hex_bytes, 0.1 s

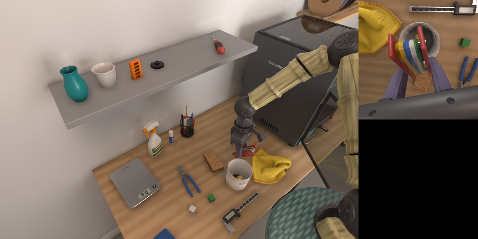R 249 695 528, 12 99 -10, -65 0 -76, 36. Camera 916, -1 70 72, 100 1 0

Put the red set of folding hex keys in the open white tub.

811805880800800800C4A
